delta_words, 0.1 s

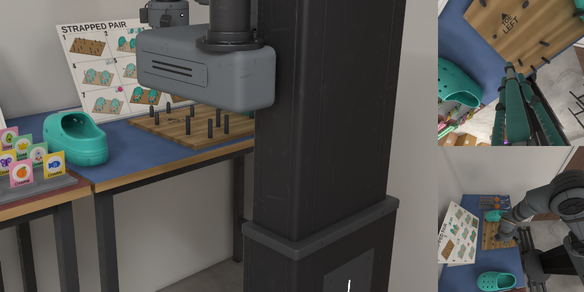R -123 299 1397, 0 100 0, 73 0 69, 34. Base. Camera 449, 0 32 95, 100 0 0

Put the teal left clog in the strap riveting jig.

R left 47 near 36 cw 1
